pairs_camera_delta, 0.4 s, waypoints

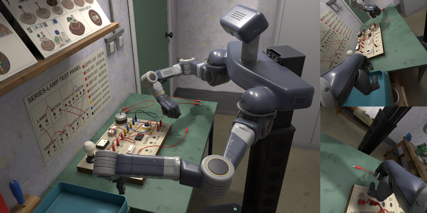R 58 60 1448, 5 86 50, 84 24 -49, 10, tips 18 29 107, 18 65 108, 6 44 75, -10 40 67, -22 39 60. L -128 281 962, 5 87 50, 4 50 -87, 10, tips 18 -30 106, 18 -65 108, 6 -44 75, -10 -40 66, -21 -39 59. Base. Camera 874, -5 -87 -50

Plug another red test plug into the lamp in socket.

R: position x=+74 y=+53 z=+38 rotation rx=-1.2 ry=-15.4 rz=-9.3 thumb thumb_x=+0 thumb_y=+0 thumb_z=+0 index index_x=+0 index_y=+0 index_z=+0 middle middle_x=+0 middle_y=+0 middle_z=+0 ring ring_x=+0 ring_y=+0 ring_z=+0 little little_x=+0 little_y=+0 little_z=+0 | L: position x=+0 y=+0 z=+0 rotation rx=+0.0 ry=+0.0 rz=+0.1 grip=-1 thumb thumb_x=+0 thumb_y=+0 thumb_z=+0 index index_x=+0 index_y=+0 index_z=+0 middle middle_x=+0 middle_y=+1 middle_z=+1 ring ring_x=+0 ring_y=+0 ring_z=+0 little little_x=+0 little_y=+0 little_z=+0 | base forward=+0 left=+0 turn_left=+0.0
